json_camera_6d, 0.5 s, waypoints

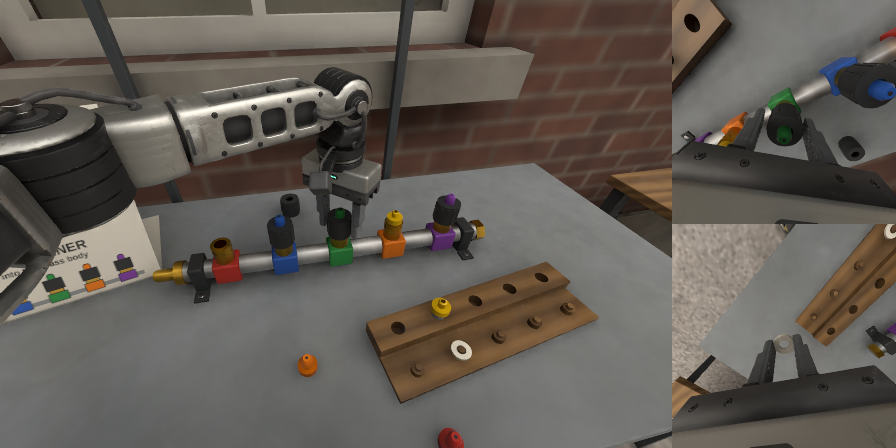R 437 47 342, 0 76 65, -94 -22 25, 25. L 7 -1 507, 0 76 65, -85 -34 40, 52. Base. Camera 1248, 0 -76 -65
{"right": {"position": [0.437, 0.047, 0.342], "rotation": [-0.337, 0.615, -0.713, -0.942, -0.222, 0.254], "gripper": 0.025}, "left": {"position": [0.007, -0.001, 0.507], "rotation": [-0.519, 0.556, -0.649, -0.855, -0.336, 0.396], "gripper": 0.052}, "base": [0.000, 0.000, 0.000]}

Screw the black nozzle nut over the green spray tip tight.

{"right": {"position": [0.437, 0.047, 0.342], "rotation": [-0.337, 0.615, -0.713, -0.941, -0.222, 0.254], "gripper": 0.023}, "left": {"position": [0.007, -0.001, 0.507], "rotation": [0.044, 0.650, -0.759, -0.999, 0.030, -0.032], "gripper": 0.052}, "base": [0.000, 0.000, 0.000]}
